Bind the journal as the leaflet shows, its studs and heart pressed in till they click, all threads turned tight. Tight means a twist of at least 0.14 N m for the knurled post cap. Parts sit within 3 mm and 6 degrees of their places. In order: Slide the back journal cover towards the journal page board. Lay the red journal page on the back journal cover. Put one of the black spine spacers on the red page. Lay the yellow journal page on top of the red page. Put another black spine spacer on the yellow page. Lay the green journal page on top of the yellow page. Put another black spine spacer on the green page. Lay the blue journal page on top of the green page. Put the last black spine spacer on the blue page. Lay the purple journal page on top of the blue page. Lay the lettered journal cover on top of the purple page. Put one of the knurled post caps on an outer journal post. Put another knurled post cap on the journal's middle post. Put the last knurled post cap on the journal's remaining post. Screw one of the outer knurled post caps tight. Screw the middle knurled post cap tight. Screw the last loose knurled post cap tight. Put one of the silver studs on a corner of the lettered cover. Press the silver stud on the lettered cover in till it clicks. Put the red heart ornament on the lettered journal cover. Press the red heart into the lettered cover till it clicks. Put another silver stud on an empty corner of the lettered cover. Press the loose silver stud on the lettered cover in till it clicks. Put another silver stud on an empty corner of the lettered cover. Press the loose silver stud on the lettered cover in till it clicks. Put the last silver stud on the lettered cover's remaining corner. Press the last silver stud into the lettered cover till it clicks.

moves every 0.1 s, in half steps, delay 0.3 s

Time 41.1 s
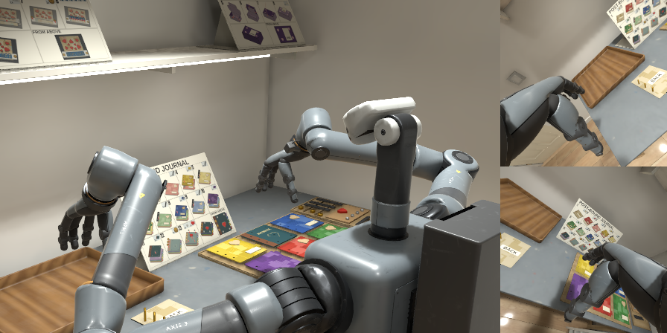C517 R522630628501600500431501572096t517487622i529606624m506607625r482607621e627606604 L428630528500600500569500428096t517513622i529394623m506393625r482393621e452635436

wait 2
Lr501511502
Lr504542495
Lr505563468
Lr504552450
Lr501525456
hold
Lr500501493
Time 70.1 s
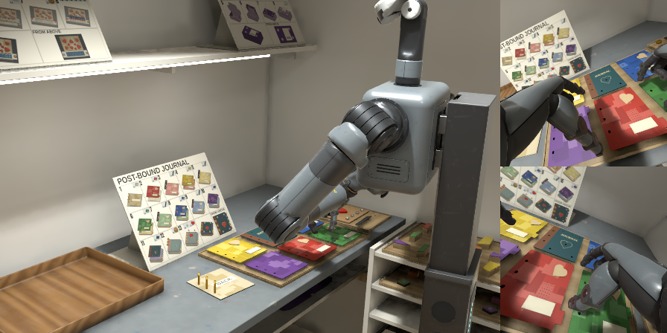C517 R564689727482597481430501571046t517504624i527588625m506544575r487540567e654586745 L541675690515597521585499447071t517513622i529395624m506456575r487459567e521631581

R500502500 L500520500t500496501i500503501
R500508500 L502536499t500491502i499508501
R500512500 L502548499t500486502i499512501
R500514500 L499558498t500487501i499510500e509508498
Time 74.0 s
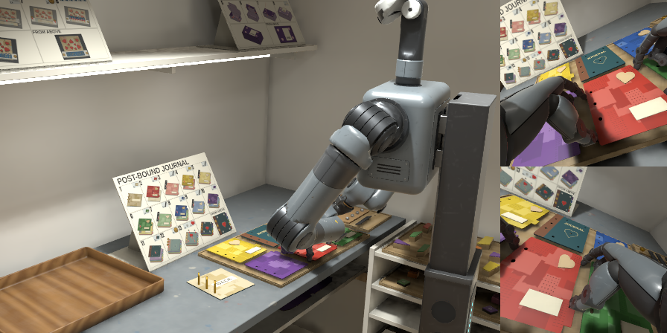C517 R563702726484597481430502571045t517505624i527589625m506544575r487540567e654599742 L542699691514597521585499447046t516496623i527411625m506456574r487460565e527636582

R458464461500502500500e476512508 L464464469500502500500
R443474448e470542500 L447474457500504500500
R432486436498502501500t503500500i500499500e463568491 L433486445502504499500
R427492430498504501500e452582483 L427492440502504499500
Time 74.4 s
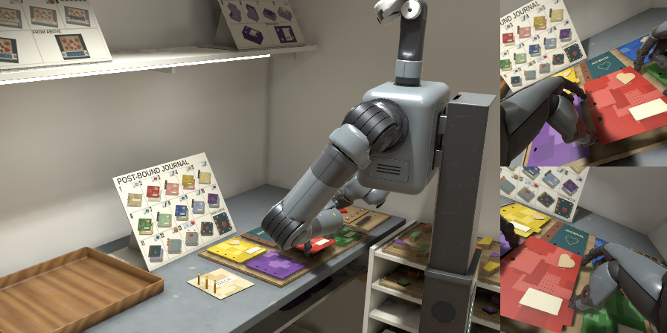C517 R559694723483597482430501571045t517505623i527589625m506544575r487540567e651598744 L539691688514597521585500447046t515496623i527411625m506456573r487460565e523632577

R424494430500504500500t503499500e442586476 L427494437502504499500
R424494430500504500500i500499500e435582471 L427494437502504499500
R426496428e432578466 L426494436500504500500
R424496430t503500501e427572463 L424494437500504500500
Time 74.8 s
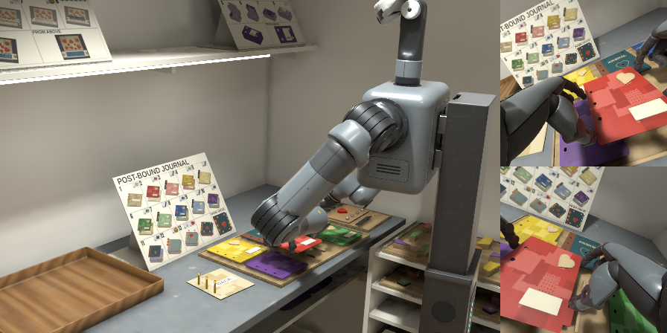C517 R545692710482597482432501573045t517505623i527589625m506544575r487540567e642613741 L524689676515597521584499445046t515496623i527411625m506456573r487460565e517623562

R424496430500504500500e421564459 L424494437500504500500
R424496430e419554453 L424496437502504499500
R424496430498504501500t502501500e420548450 L424496437502504499500
R424496430e417540447 L424494437
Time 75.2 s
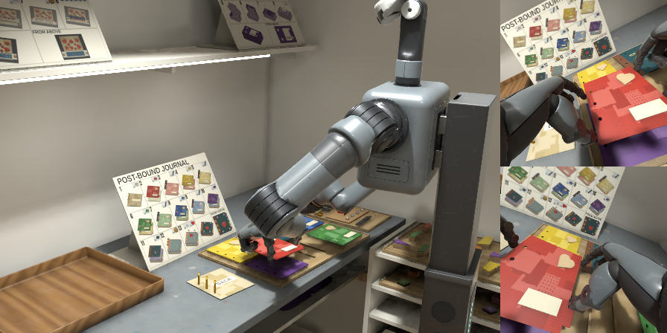C517 R529692696482597482433501574046t518504624i527588625m506544575r487540567e626628733 L507688662515597520582499443046t515496623i527411625m506456573r487460565e515611550

R427496430500504503500t500499500i500499500m500500499r500500499e418534444 L427494437500504500500
R430496435501504502500t500499500e422524446 L430496440
R439500443m500500498 L440502450
R452506456498502501500r500500499 L453506461500502500500
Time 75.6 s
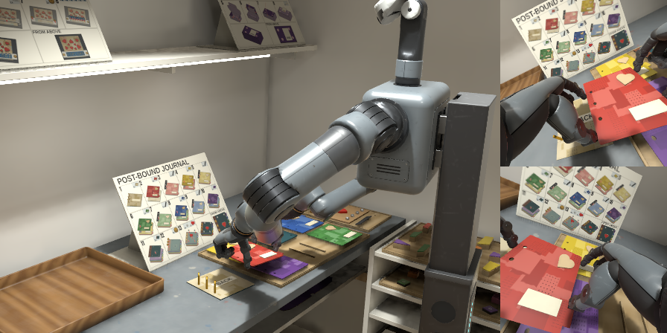C517 R513691681482597482435501576045t517504624i527588625m506544575r487540567e610637722 L491688648516597520581499441046t516495623i527411625m506456573r487460565e514600541

R471512472t501500500 L472510476
R486512485 L487510490501502502500
R496510495 L496510498
R499506498 L501506502
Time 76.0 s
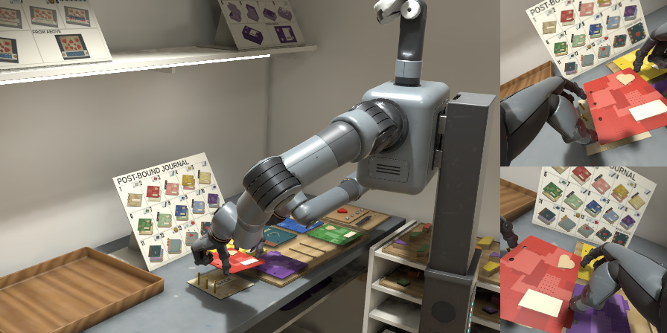C517 R502692670481597483436501577046t516503624i527587625m506544573r487540566e599640714 L479689637516597520580499440046t516496623i527411625m506456573r487460565e514596539

R500504500
hold
L502500503
hold
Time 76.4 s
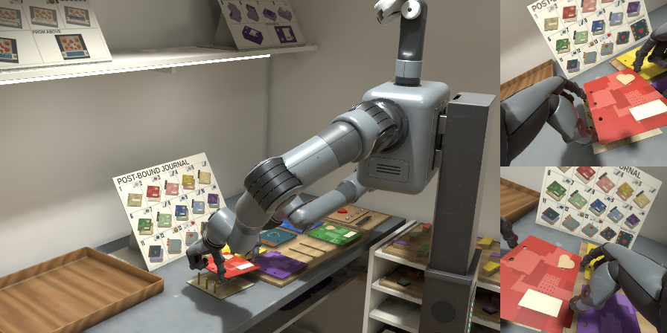C517 R501694669481597483436501577046t516503624i527587625m506544573r487540565e598640713 L478691636516597520580499440046t516496623i527411625m506456573r487460565e515597539

hold
R498498497502500499500 L500500500502500499500
R494498492503500498500 L496502495503500498500
R488496487505500496500 L490504487505502496500
R484496482504500495500 L485506484505502494500
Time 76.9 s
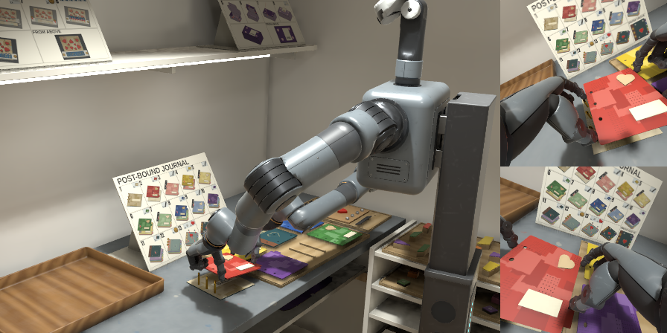C517 R501695669481597483436501577046t516503624i527587625m506544573r487540565e598640712 L478691637516597520580499440046t516496623i527411625m506456573r487460565e515597539

R483496480505502494500 L484508482505500494500
R486498481506502495500 L485508484506500495500
R489502486 L492508489
R495506494502500499500 L496508495502500499500
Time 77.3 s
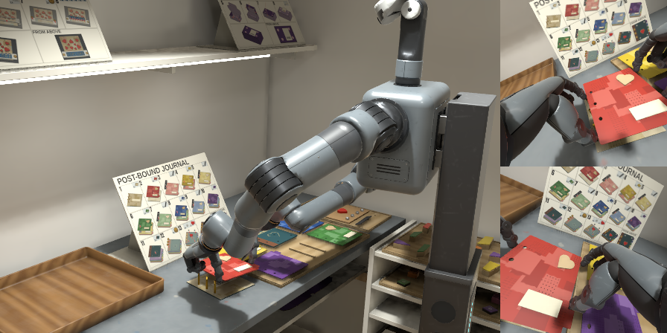C517 R498694666484598486436501577046t516503624i527587625m506544573r487540565e593640708 L475692634519595523579498439046t516496623i527411625m506456573r487460565e515596538

R499508498e493496500 L500510500
R500508500 L501510502
R498506501 L501506502
R500504500 L501504502
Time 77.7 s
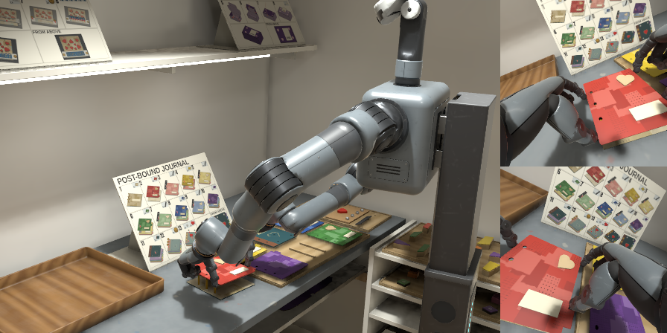C517 R497695664486598489437500577046t516503624i527587625m506544573r487540565e591640706 L473694631521594525579498439046t516496623i527411625m506456573r487460565e515597538

hold
hold
R500500500
hold
